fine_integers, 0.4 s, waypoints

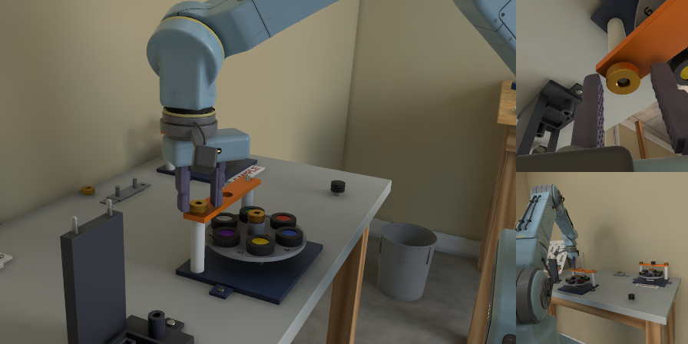R 562 334 111, 1 0 -100, -56 -83 0, 34. Base. Camera 224 867 367, 39 -86 -32, -90 -43 5
56178,33372,11121,-30007,9257,-90,3448,0,0,0

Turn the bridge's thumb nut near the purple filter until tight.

54901,33582,11044,-31033,-5125,-97,3448,31,-9,0
